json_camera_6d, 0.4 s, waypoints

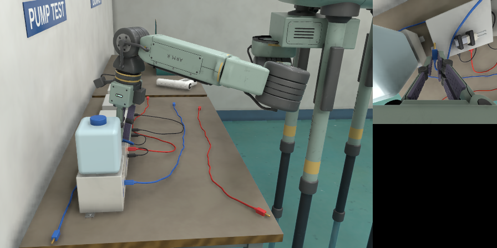R -173 26 943, -18 90 39, 24 -34 91, 11. Base. Camera 512, 2 -93 -36
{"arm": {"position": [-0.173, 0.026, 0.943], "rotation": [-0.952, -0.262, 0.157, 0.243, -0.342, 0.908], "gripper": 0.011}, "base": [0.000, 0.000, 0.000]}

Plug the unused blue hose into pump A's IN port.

{"arm": {"position": [-0.090, 0.043, 0.979], "rotation": [-0.981, -0.156, -0.117, -0.053, -0.368, 0.928], "gripper": 0.000}, "base": [0.000, 0.000, 0.000]}
